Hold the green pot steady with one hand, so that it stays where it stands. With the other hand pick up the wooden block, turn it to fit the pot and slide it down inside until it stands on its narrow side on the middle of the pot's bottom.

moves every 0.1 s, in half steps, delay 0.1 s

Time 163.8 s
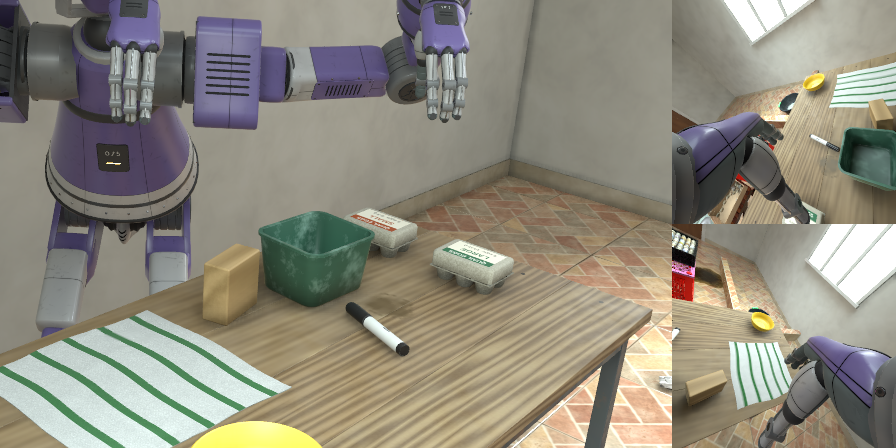C522 R444581555500600500511500401096t515488623i521606624m504606625r487607622e369547559 L540581587500600500489500599096t515512623i521394624m504394625r487393622e539586661

hold
Lm500502500
Li498500500m500519499r500511501
Li496500500m500544485r500542494
Li495500500m502555462r502563467
Lm502540456r503550448
Li498500500r503523456
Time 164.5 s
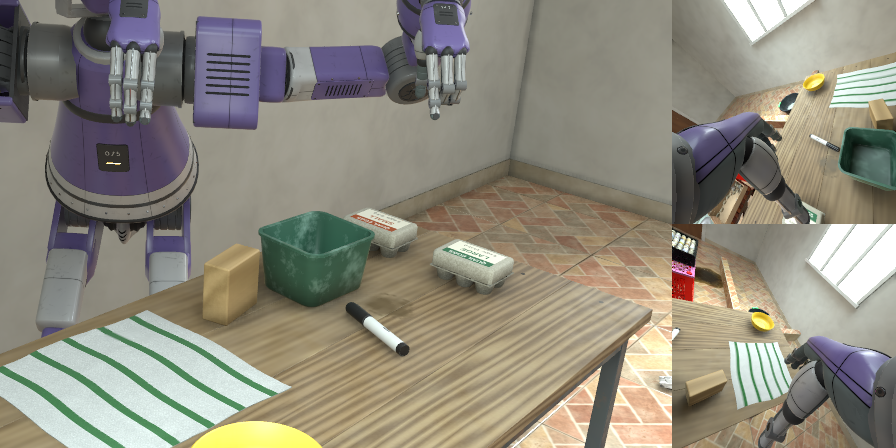C522 R444581555500600500511500401096t515488623i521606624m504606625r487607622e369547559 L540581587500600500489500599073t515512623i516395624m505452591r489457590e539586661

Lr501504479
Lm500501494r500500492
Lm500500495
hold
Ri501500500r500489501
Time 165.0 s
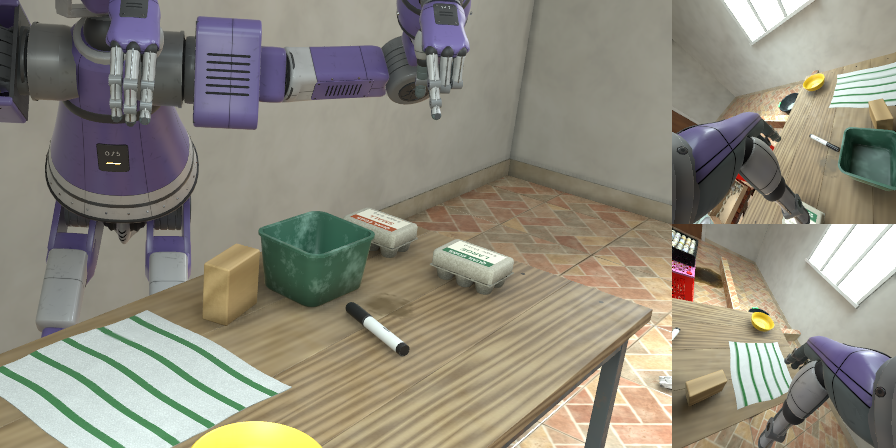C522 R444581555500600500511500401096t515488623i521606624m504606625r487607622e369547559 L540581587500600500489500599072t515512623i515394624m506456574r490460567e539586661

Ri502500500m501500500r500458494
Ri502500500m502500500r502437467
Rm502500500r503450448
Rr502478458
Rr501496480
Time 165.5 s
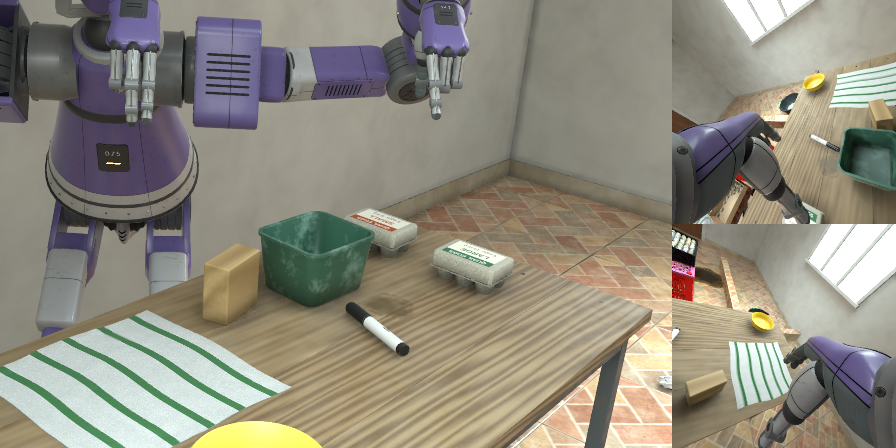C522 R444581555500600500511500401096t515488623i523606624m506606625r490540575e369547559 L540581587500600500489500599072t515512623i515394624m506456574r490460567e539586661

Rr500499493
Ri500498501r500500494
R504506500500496500500t500506501i500491501m500494500r500501496 L497506499498504501500t500494502i500505502
R513514499502488499500t500511501i500486501m500488500 L492512498498510501500t500489502i500511502
R522522498502480496500t500511501i501488500m500488500 L489522498497516502500t500489501i500511501
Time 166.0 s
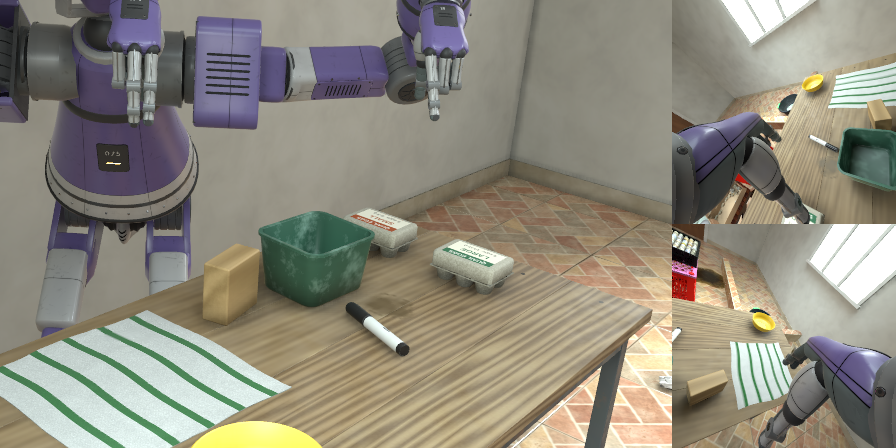C522 R445583555500600501515501401090t515494624i523596626m506600625r490540566e370548559 L539582586500600499492501600064t515507625i515400625m506456574r490460567e538587662

R530530495502472496500t500512500i501490500m500488500 L485528495496522505500t500489500i500512500
R534536494504466495500t500511500i500496500m500490500 L481534496494526506500t500491499i500510499
R539538494503464493500t500505500i500496500m500495500 L480540494494530506500t500490500i500512500
R541540493503464493500t500502500i499500500m500499500 L477544494493532504500t500488500i500512500
R542542495503462493500t500512500i500494500m500495500r500500498 L477542494493532504500t500488500i500512500
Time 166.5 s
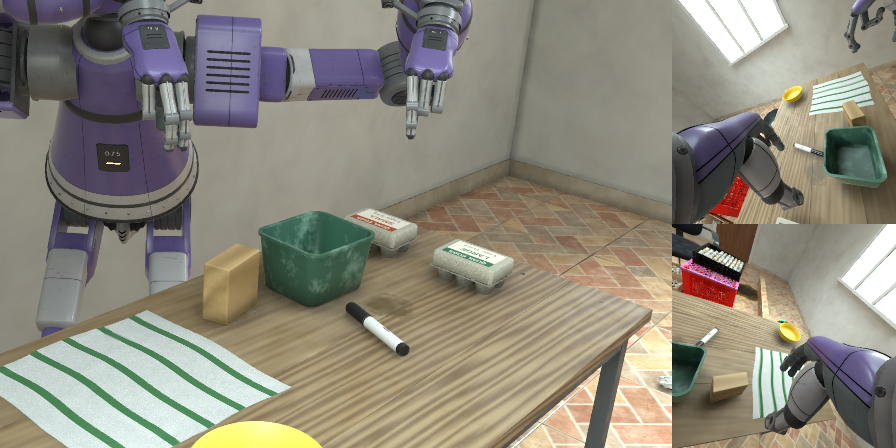C522 R454592553504600504544502410066t515506624i524587626m506587625r490540566e370558554 L533592585495600495517506598037t515490625i516419625m506456574r490460567e536591668

R542542495506462494500t500502500i500499500m500498500r500500499 L478542495494532506500t500490500i500512500
R542542495506462494500t500511499i500494499m500494499r500500499 L478544495494532506500t500491500i500505500
R542542495505462492500t500496500i500501500m500501500r500500501 L477546494493532507500t500491500i500504500
R542542495503462493500i500502500 L477546494493532507500t500497499i500506499r500500499e495506508
R541546493503462493500 L477548494494532506500t501483495i502522494m500500498r500500497e499502506
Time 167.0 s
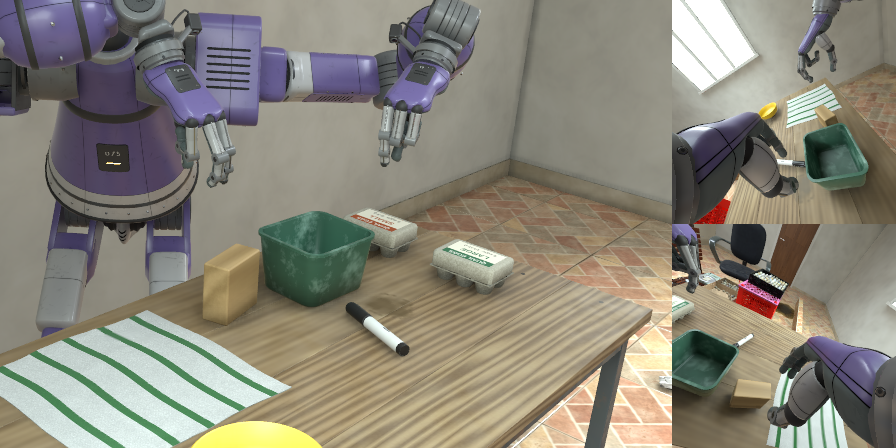C522 R466603552506599510572502431058t515511624i524584625m506584625r490540566e372571550 L527603583487599492545513588017t515476624i516431625m506457574r490460566e535594670

R539548494503464493500t500497500 L480552494494532506500t500498499i500502499m501500500r500499500
R537554495504466495500 L481556493494528506500t501483496i501512496m500500499r500499499
R534560494504470495500 L484558494496524505500t499506502i498490503m500500501r500500501
R526556495502478496500 L488552496497516502500m500500501
R515550497501486497500 L493542497498510501500i499490503
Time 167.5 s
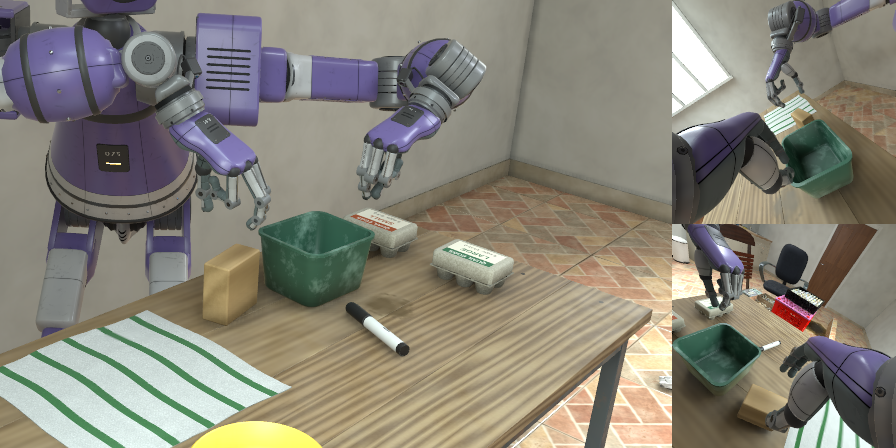C522 R475618551507599515589501455062t515509624i524585625m506585625r490540566e376585548 L522618581481598491563519575008t515470623i515436625m506457574r490460565e534596670

R507534500 L496528500
L500512500
R498502501
hold
hold
